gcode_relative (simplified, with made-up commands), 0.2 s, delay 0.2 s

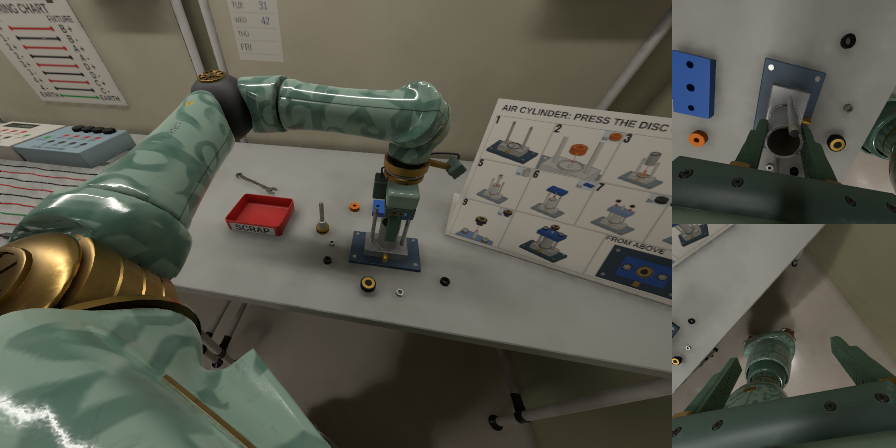R 464 -227 263, 0 0 -100, 0 -100 0, 110. L 495 188 78, 0 1 -100, -85 -53 0, 39. Base. Head 42 44. Camera 181 55 396, 54 48 -69, 67 -75 0

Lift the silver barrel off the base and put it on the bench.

T2 G91 G1 X-0.1 Y-0.7 Z38.4 A0.0 B0.0 C0.0 S0.0
